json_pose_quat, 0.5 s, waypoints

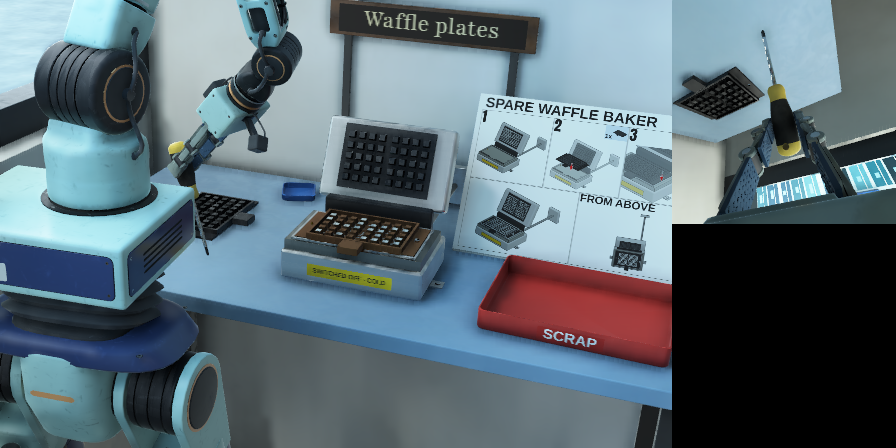R 405 36 181, 21 63 -75, -94 33 1, 32. Base. Camera -1012 -571 713, 90 22 -39, 25 -97 4
{"arm": {"position": [0.405, 0.036, 0.181], "rotation": [0.287, -0.540, 0.762, 0.210], "gripper": 0.032}, "base": [0.000, 0.000, 0.000]}

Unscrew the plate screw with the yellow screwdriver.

{"arm": {"position": [0.369, -0.025, 0.163], "rotation": [0.534, -0.395, 0.677, 0.316], "gripper": 0.027}}
